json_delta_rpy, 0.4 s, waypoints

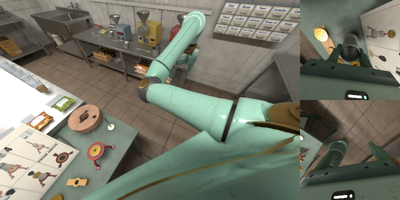R 431 -373 350, 0 0 -100, 0 -100 0, 110. L 141 531 90, 0 1 -100, 100 9 0, 51. Base. Camera 101 -32 683, 55 -27 -79, -44 -90 0

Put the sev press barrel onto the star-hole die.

{"right": {"position": {"x": -0.4, "y": -0.5, "z": 0.0}}, "left": {"position": {"x": 45.8, "y": -59.4, "z": 64.9}, "rotation": {"roll": -0.2, "pitch": 0.1, "yaw": -10.1}, "grip": 0.41}}
